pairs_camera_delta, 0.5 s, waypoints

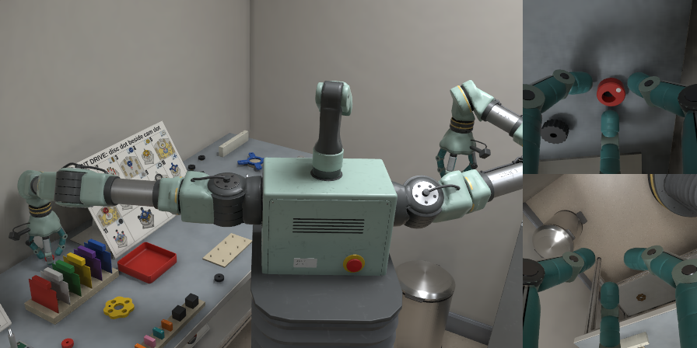R 531 12 1562, -1 88 47, -100 -1 0, 30, tips 0 -23 147, 20 11 146, -20 12 146. L -623 240 1644, -2 88 47, -99 -8 12, 37, tips 0 26 147, 23 -13 147, -23 -13 147. Base. Camera 1004, 1 -88 -47

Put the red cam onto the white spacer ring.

R: position x=-1 y=-1 z=+1 rotation rx=+0.0 ry=+0.0 rz=-0.1 thumb thumb_x=+0 thumb_y=+0 thumb_z=+0 index index_x=+0 index_y=+0 index_z=+0 middle middle_x=+0 middle_y=+0 middle_z=+0 | L: position x=+0 y=+3 z=+1 rotation rx=-0.1 ry=+0.0 rz=-0.1 grip=-11 thumb thumb_x=+0 thumb_y=-7 thumb_z=+0 index index_x=-4 index_y=+2 index_z=+0 middle middle_x=+5 middle_y=+3 middle_z=+0 | base forward=+0 left=+0 turn_left=+0.0
